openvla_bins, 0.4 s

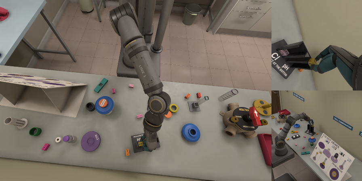R 28 221 502, -44 47 77, 19 88 -43, 4, tips 12 27 104, 13 50 105, 6 38 53. Base. Camera 680, 3 -42 -91

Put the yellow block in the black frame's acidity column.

128 128 128 128 128 128 23 127 118 131 127 138 131 128 128 128 128 128 128
